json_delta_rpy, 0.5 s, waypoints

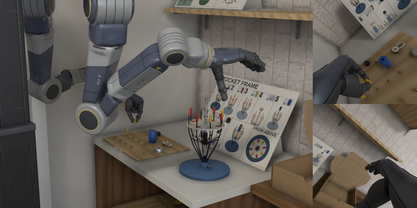R 380 -359 377, 57 -10 -82, 81 -13 58, 96, tips 15 -12 123, 21 106 124, 4 106 125, -13 107 122, -28 104 102. L 528 322 97, 1 0 -100, -98 21 0, 0, tips 15 -39 124, 16 -56 125, 6 -44 69, -10 -40 61, -21 -39 55. Base. Camera -487 -1110 597, 60 76 -24, 78 -62 0

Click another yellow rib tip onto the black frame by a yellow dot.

{"right": {"position": {"x": 0.2, "y": -0.7, "z": -0.2}}, "left": {"position": {"x": -12.6, "y": -106.5, "z": 62.5}, "rotation": {"roll": -0.1, "pitch": 0.3, "yaw": -0.1}, "thumb": {"thumb_x": 1.9, "thumb_y": -13.6, "thumb_z": -5.0}, "index": {"index_x": 2.4, "index_y": 14.8, "index_z": -5.8}, "middle": {"middle_x": 0.0, "middle_y": -0.1, "middle_z": -4.6}, "ring": {"ring_x": 0.0, "ring_y": -1.0, "ring_z": -3.4}, "little": {"little_x": -0.1, "little_y": -1.1, "little_z": -2.9}}, "base": {"forward": 0.5, "left": 0.2, "turn_left": 0.0}}
